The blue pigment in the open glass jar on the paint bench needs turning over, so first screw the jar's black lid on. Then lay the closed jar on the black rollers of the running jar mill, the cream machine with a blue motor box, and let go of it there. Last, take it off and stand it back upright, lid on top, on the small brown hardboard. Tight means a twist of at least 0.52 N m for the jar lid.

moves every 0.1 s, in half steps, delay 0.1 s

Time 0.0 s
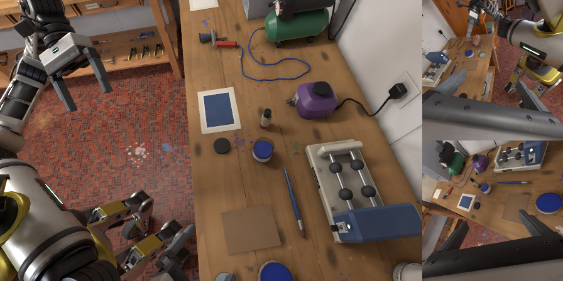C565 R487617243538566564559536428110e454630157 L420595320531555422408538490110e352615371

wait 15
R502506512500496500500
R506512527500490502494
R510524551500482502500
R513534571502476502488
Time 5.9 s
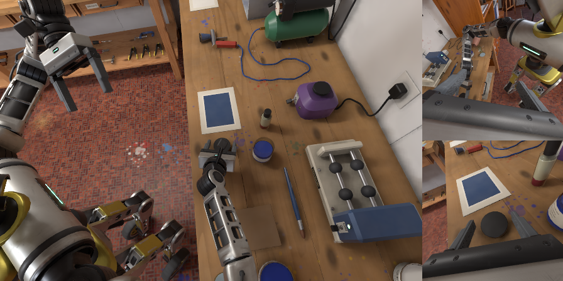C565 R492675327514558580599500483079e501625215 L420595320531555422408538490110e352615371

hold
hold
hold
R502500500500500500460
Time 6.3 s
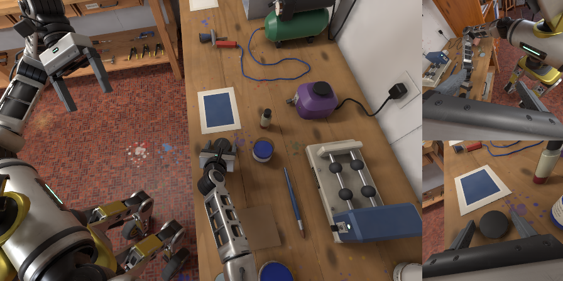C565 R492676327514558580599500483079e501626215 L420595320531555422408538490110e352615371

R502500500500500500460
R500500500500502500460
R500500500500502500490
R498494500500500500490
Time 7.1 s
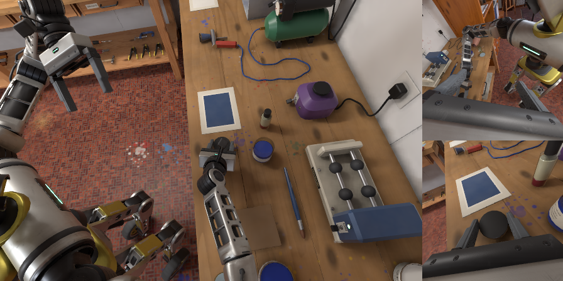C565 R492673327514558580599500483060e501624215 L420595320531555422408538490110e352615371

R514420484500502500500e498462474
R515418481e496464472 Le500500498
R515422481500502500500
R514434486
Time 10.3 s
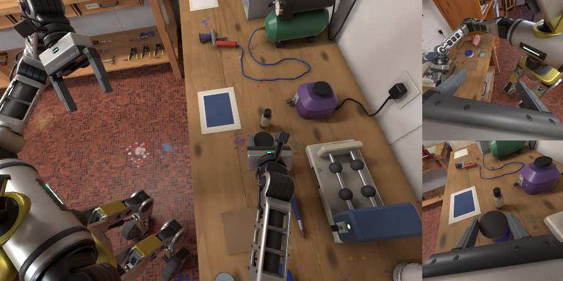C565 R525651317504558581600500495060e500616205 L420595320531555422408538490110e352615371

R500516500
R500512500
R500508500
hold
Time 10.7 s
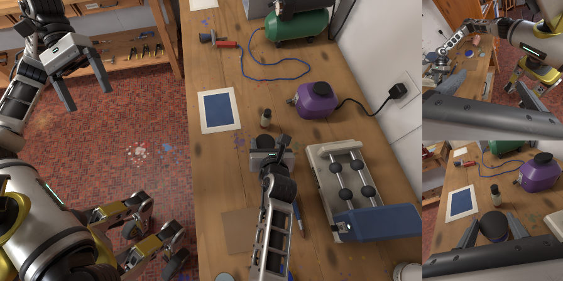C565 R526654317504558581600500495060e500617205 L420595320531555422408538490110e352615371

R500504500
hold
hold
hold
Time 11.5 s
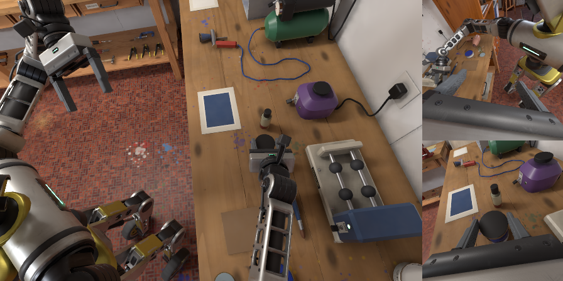C565 R526654317504558581600500495060e500617205 L420595320531555422408538490110e352615371

hold
hold
hold
hold
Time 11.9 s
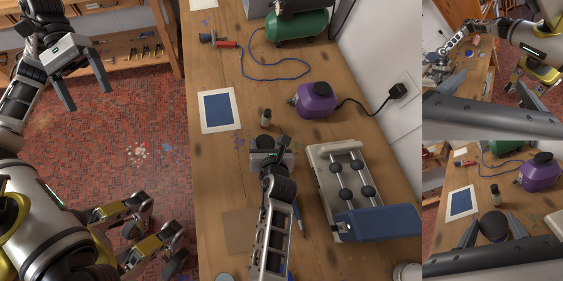C565 R526654317504558581600500495060e500617205 L420595320531555422408538490110e352615371

hold
hold
hold
hold
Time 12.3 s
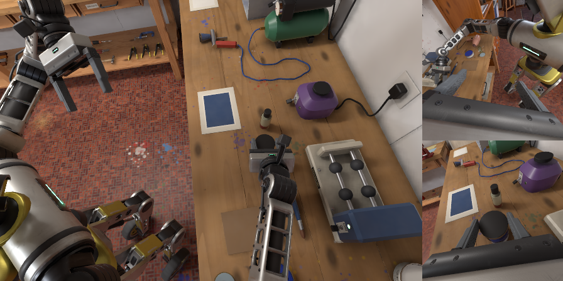C565 R526654317503558581600501495060e500617205 L420595320531555422408538490110e352615371

hold
hold
hold
hold
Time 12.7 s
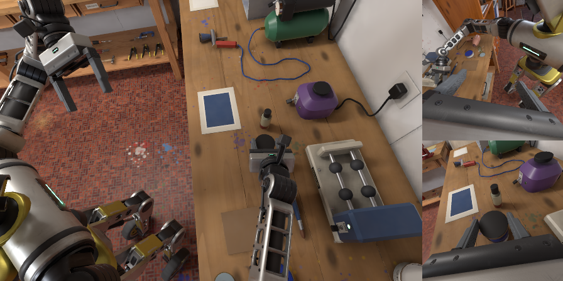C565 R526654317503558581600501495060e500617205 L420595320531555422408538490110e352615371

hold
hold
hold
hold
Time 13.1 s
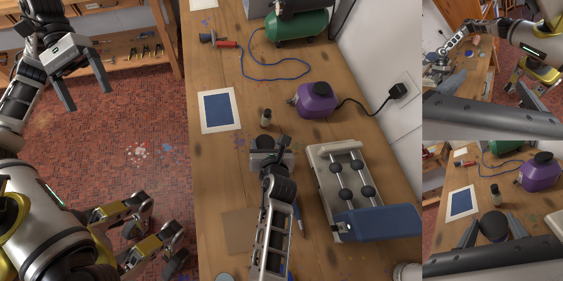C565 R526654317503558581600501495060e500617205 L420595320531555422408538490110e352615371

R500504500500498498522
hold
hold
hold
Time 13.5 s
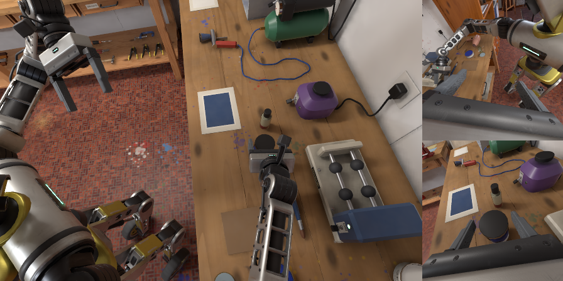C565 R526654317503558581600501496082e500617205 L420595320531555422408538490110e352615371

R500500500
R500504500504500499500
R500510500508498501500
R500520502516494501500
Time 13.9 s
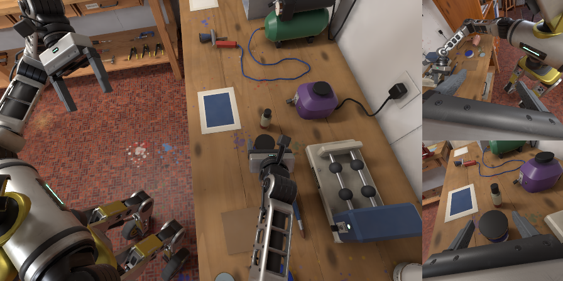C565 R526655317503557582600500496082e500617205 L420595320531555422408538490110e352615371

R500528502522492500500
R500534500526492500500
R500534500527492502500
R500534500526490500500
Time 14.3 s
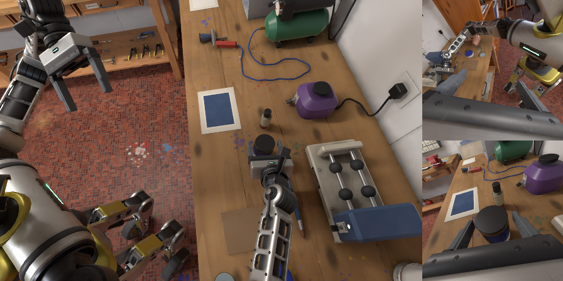C565 R526659318499547588600501501082e499623203 L420595320531555422408538490110e352615371

R500530500526492500500
R500522500520494501500
R500514500512496500500
R500506500506498499500
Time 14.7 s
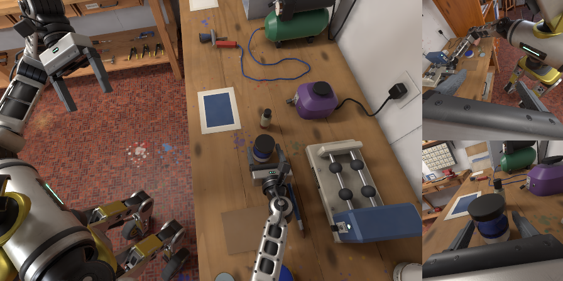C565 R526667317493528596600501507082e497634203 L420595320531555422408538490110e352615371

R498502500
hold
R498500500500500500460
R500500500500500500460
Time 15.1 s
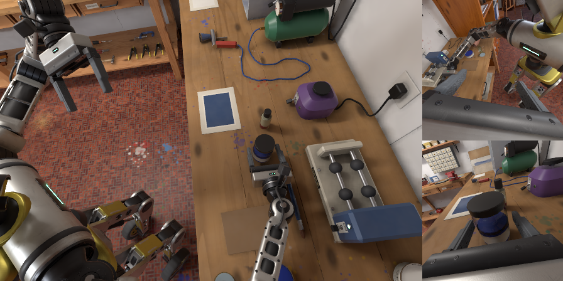C565 R526667317492526596600500508082e497635203 L420595320531555422408538490110e352615371

R500500500500500500460
R500500500500500500490
R500498500500500500490
R500492500500500500490
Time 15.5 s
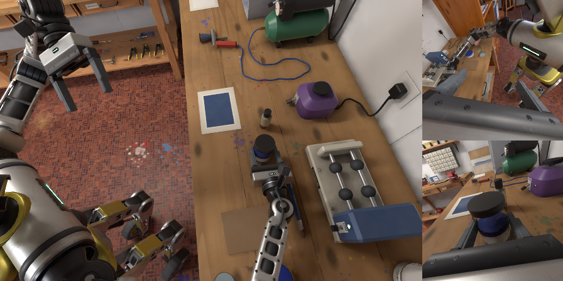C565 R526667317492526596600500508063e497635203 L420595320531555422408538490110e352615371

R500482500
R500464500
R500452500e505468495
R502446500e505466495
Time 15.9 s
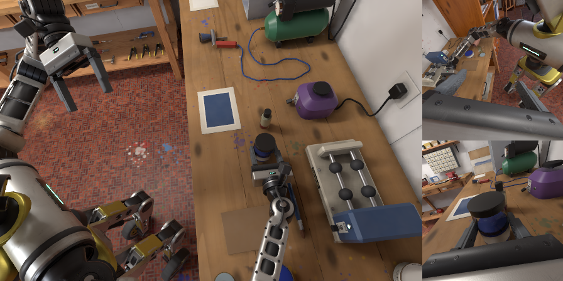C565 R526664317492526596600500508063e497634202 L420595320531555422408538490110e352615371

R500446500e503476495
R500460500
R500474500
R500488500
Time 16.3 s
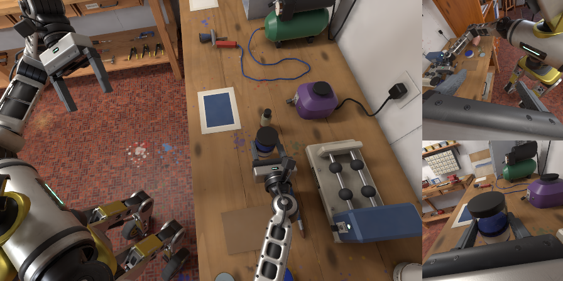C565 R526654317492526596600500508063e498628201 L420595320531555422408538490110e352615371

hold
hold
hold
hold
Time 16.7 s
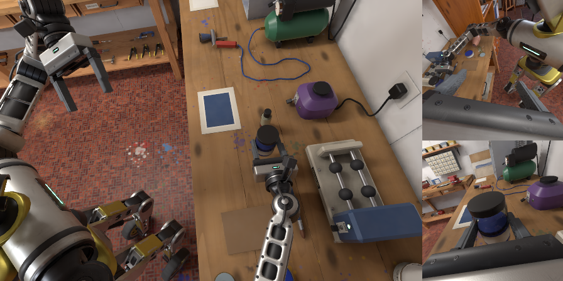C565 R526652317492526596600500508063e498628201 L420595320531555422408538490110e352615371

hold
hold
hold
hold
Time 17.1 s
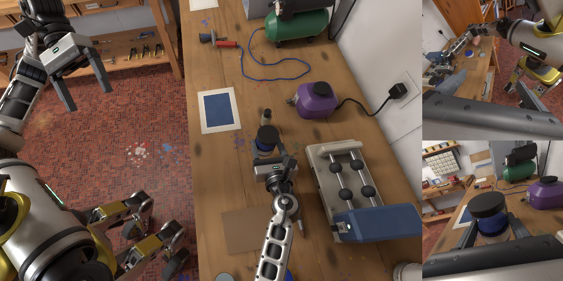C565 R526652317492526596600500508063e498628201 L420595320531555422408538490110e352615371

hold
hold
hold
hold
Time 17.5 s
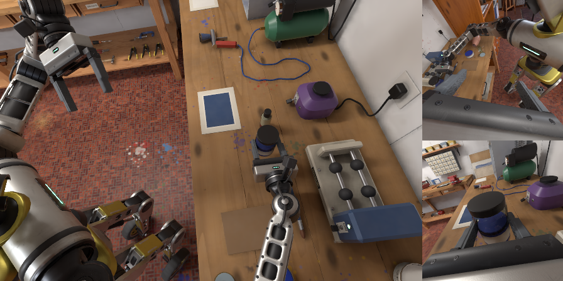C565 R526652317492526596600500508063e498628201 L420595320531555422408538490110e352615371

hold
R484498503500498500500 L506504501502494502500
R464500506500494500500 L515508506505484505500
R435500510500488500500 L528514510507472509500
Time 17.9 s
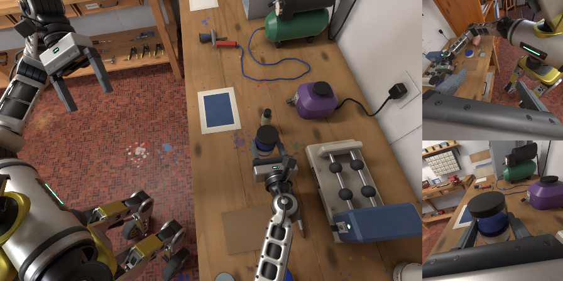C565 R525652318492526596600500509063e497628201 L421595320532555423408537489110e352615371

R409502514500482500500 L541520514512462512500
R391504517502480500500 L547524517514454514500
R387504518502478500500 L547526517515450516500
R387506518500478500500 L548526519515450516500
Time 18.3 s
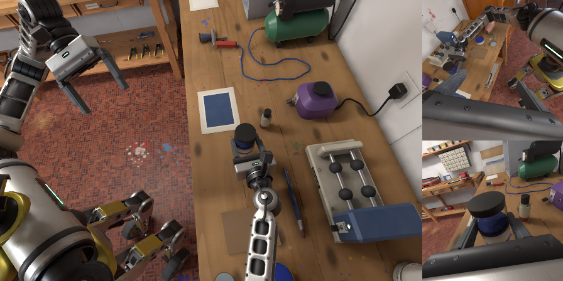C565 R507653321481526595598500520063e497628200 L429599323545564438411531468110e351610371

R388506520500478500500 L548526519515450516500
R392508519500478500500 L546526519513450518500
R399506516500478500500 L544524519511450518500
R425506512500484502500 L544524519509450519500
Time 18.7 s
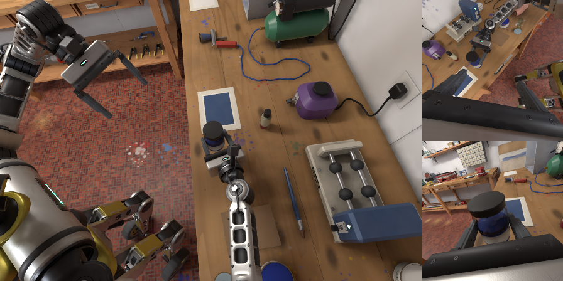C565 R483655325466526590594500535063e498630204 L439605327554576464424525440110e353603369

R453504508500490502500e505498517 L543524517507450519493
R478500501 L541524516505452519500
L539524516503452520490
R500498500 L539524514501450520500
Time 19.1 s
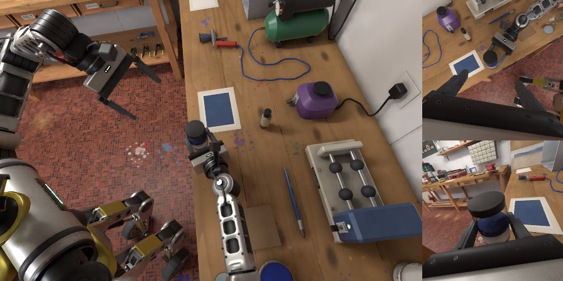C565 R472656327458526587590500543063e499630208 L448610331551585488447520417103e362594365

L536524512499450520494
L534520511497450519500
L530520509495450517495
L528518508495450517500
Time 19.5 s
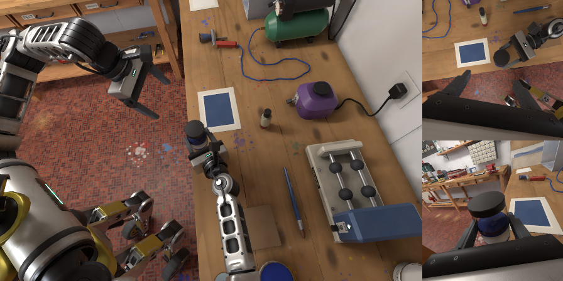C565 R472656327458526587590500543063e499630208 L456615334539592504479513403092e373589359

L525518504496450515500
L525514502496448513500
L522514500494448511500
L518512499494448511500
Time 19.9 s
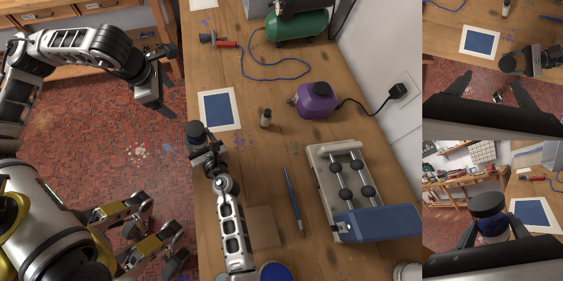C565 R472656327458526587590500543063e499630208 L462619335524596512515509402087e383586351

L515512496493448509500
L515510494493448507500
L513510494493448507500
L511510492493448505500
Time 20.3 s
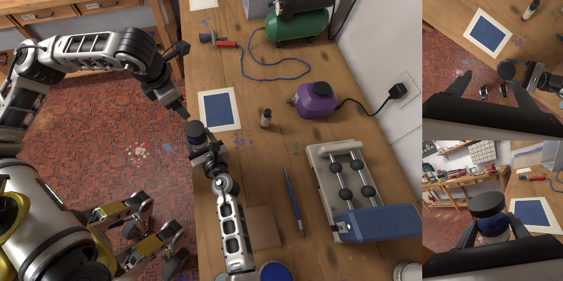C565 R472656327458526587590500543063e499630208 L466622334512598514551506414087e392586343

L509510491494448503500
L508510489494448501500
L508512487494446501500
L508514487492446501500
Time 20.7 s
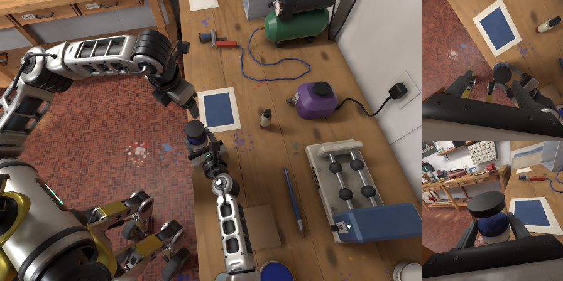C565 R472656327458526587590500543063e499630208 L468624332504599512580504440087e397586338

L508516487492448499500
L508518489494448499500
L508520489494446499500
L508520487493446497500
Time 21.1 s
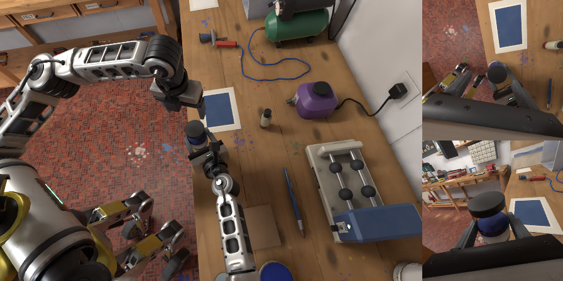C565 R472656327458526587590500543063e499630208 L469627329500600508596502471087e400588335

L508520487493446497500
L508520489493448497500
L508518489495452497500
L505514493496464499500
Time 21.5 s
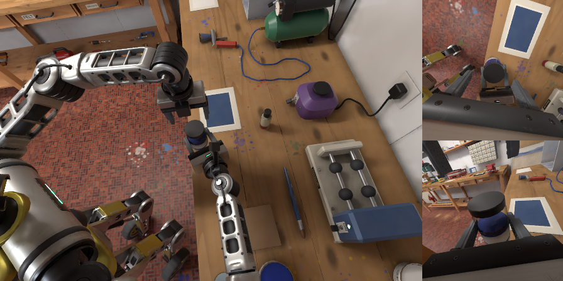C565 R472656327458526587590500543063e499630208 L472632327499600502599500515087e402591334

L503508495498478498500
L504504497498490498500
hold
hold
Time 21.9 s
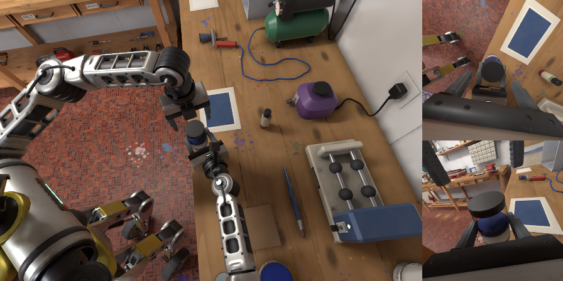C565 R472656327458526587590500543063e499630208 L472634325500600500594500533087e402592334

hold
hold
hold
hold
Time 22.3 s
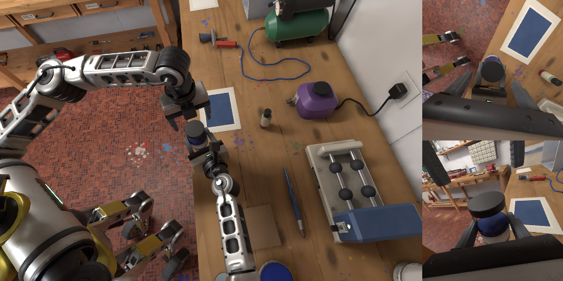C565 R472656327458526587590500543063e499630208 L473634325500600500594500534087e402592334

hold
hold
hold
hold
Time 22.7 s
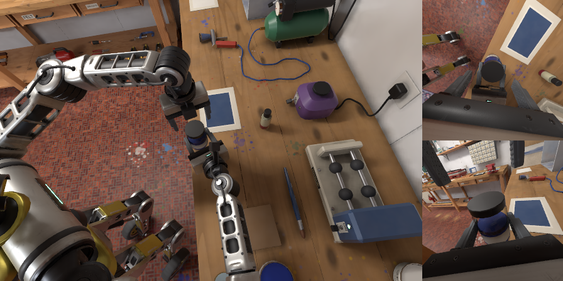C565 R472656327458526587590500543063e499630208 L473634325500600500594500534087e402592334

hold
hold
hold
hold
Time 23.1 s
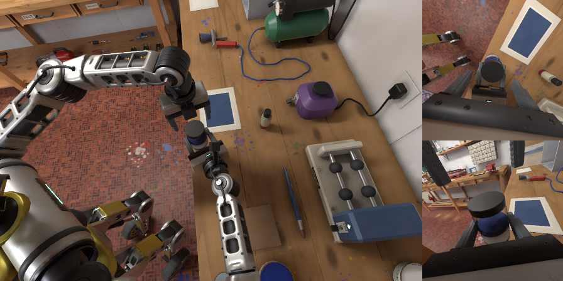C565 R472656327458526587590500543063e499630208 L473634325500600500594500534087e402592334

hold
hold
hold
hold
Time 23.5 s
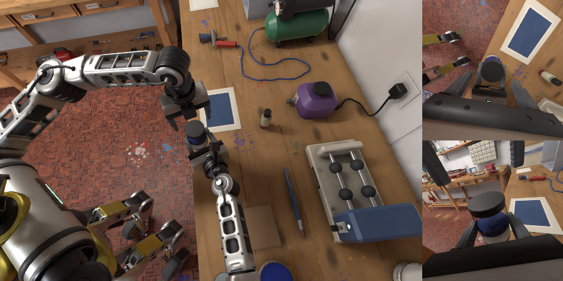C565 R472656327458526587590500543063e499630208 L473634325500600500594500534087e402592334

hold
hold
hold
hold
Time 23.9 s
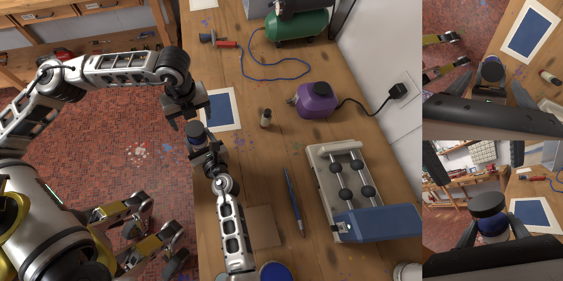C565 R472656327458526587590500543063e499630208 L473634325500600500594500534087e402592334

hold
hold
hold
hold
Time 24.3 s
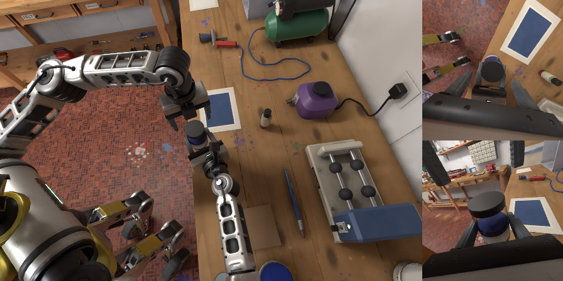C565 R472656327458526587590500543063e499630208 L473634325500600500594500534087e402592334

hold
L498508500500500500497
L498518500500500502491
L498532500502500502500
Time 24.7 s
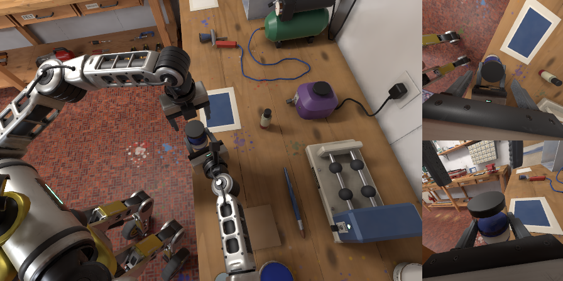C565 R472656327458526587590500543063e499630208 L472634325500600500594500534084e402592335

L500540500
L500538502
L500532502
L500520500
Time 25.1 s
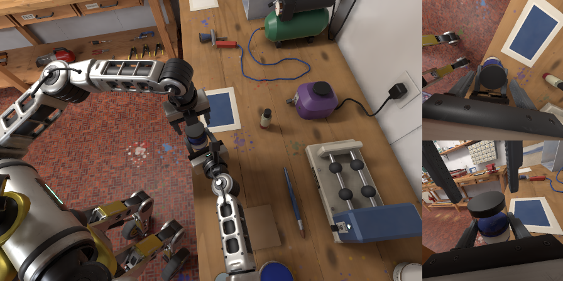C565 R472656327458526587590500543063e499630208 L472642326499600501594500534078e402595337

L498512500
hold
L500502500
hold
